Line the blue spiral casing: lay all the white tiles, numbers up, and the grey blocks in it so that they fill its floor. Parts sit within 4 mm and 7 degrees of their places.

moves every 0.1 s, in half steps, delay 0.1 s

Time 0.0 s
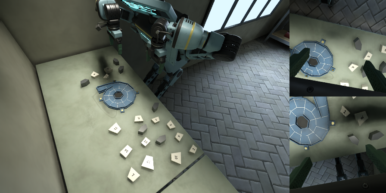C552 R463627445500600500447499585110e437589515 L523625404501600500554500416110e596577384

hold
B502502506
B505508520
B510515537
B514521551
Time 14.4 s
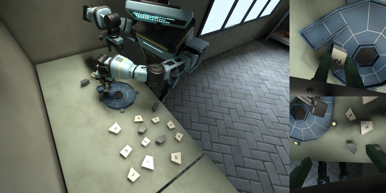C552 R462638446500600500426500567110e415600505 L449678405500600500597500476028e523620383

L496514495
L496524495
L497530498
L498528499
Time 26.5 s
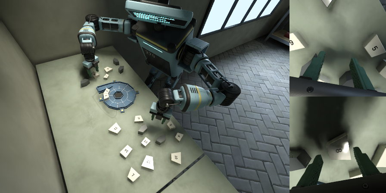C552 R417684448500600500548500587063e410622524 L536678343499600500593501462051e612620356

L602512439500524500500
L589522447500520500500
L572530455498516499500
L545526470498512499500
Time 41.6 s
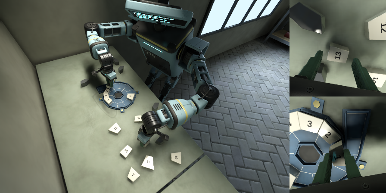C552 R453679415500600500428500570025e418619484 L516684317500600500436500423060e585623352

R500514500 L500518500
R500516500 L500520500
R501518498 L500520500
R501518498 L498516499
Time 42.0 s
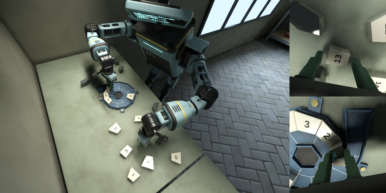C552 R453683415500600500428500570025e418622484 L516689318500600500436500423060e584626352

R500518500 L498510499
R499514502
R499512502
hold
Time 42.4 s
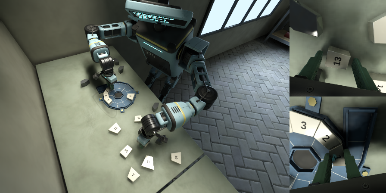C552 R453686415500600500428500570025e418623484 L516690317500600500436500423060e584626353

hold
R500502500500500500510 L500500500500500500460
R500502500500500500508 L500500500500500500460
L500500500500500500460
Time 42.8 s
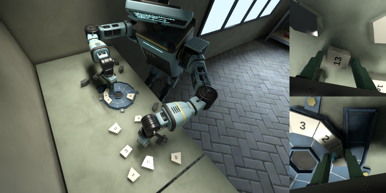C552 R453687415500600500428500570035e418623484 L516690317500600500436500423050e584626353

L500500500500500500460
L500500500500500500490
L500500500500500500490
L500500500500500500490
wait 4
R500490500 L500490500
R499478502 L502478501
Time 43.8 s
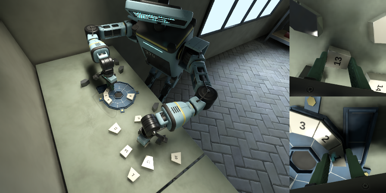C552 R453687415500600500428500570033e418623484 L516690317501600500436500423042e584626353

R492462504 L502456501
R480454508 L498438503500498500500
R452464521 L490436515500490500500
R425484536 L481446531500478500500e499474502
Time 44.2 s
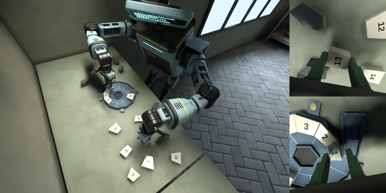C552 R449678416500600500428500570033e418620485 L516680318500600500437500422042e585623352

R401496546e477494569 L465468558501456498500e486478500
R387498552 L449486582503438499500e479486503
R386500553 L440496592503430499500e466492504
R390502551 L439498594503426499500
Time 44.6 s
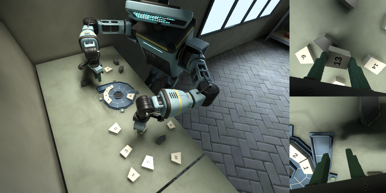C552 R424677428501600499428501570033e412619504 L505674335500600500477500403042e580618353

R391502549502500501500 L438500598503422499500
R390500551 L436500601503420499500
R402500547 L436500601501422498500e435492514
R415500539 L436500601501420498500e434486518
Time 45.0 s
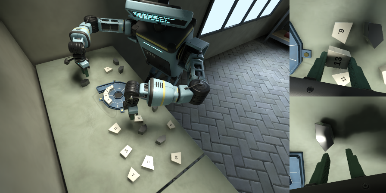C552 R400677439501600500428500570033e410620515 L490674357501600500535500406042e567617355

R441498525 L436498601502418501500
R468498515 L433498605502416501500
R488502507 L432502606503416499500
R494500501 L433500605501416498500e417494543
